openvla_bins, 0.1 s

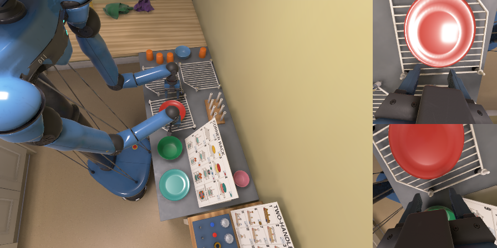R -87 5 1209, -7 28 96, 100 0 7, 64. L -95 -186 1302, -6 59 81, -100 0 -7, 64. Base. Camera 1997, 7 -44 -90

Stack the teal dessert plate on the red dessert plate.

129 143 121 128 128 127 174 128 144 121 128 128 128 174 128 128 128
